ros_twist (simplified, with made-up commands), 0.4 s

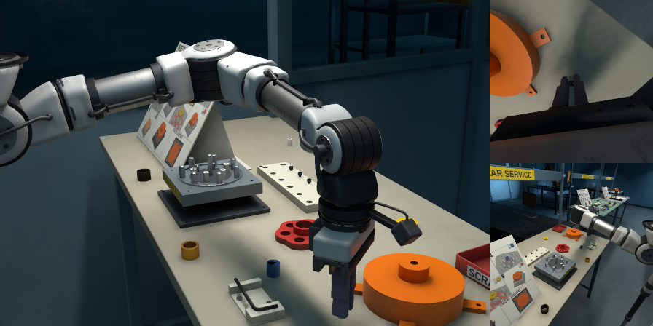R 641 -380 47, 0 1 -100, -77 -63 -1, 10. Base. Camera 266 -966 490, 36 87 -33, 92 -39 -3

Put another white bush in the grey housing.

twist: {linear: {x: -0.010, y: 0.222, z: 0.047}, angular: {x: 0.00, y: 0.00, z: 0.00}}
gripper: {position: 0.006}
cmd_vel: {linear: {x: 0.000, y: 0.000}, angular: {z: 0.000}}
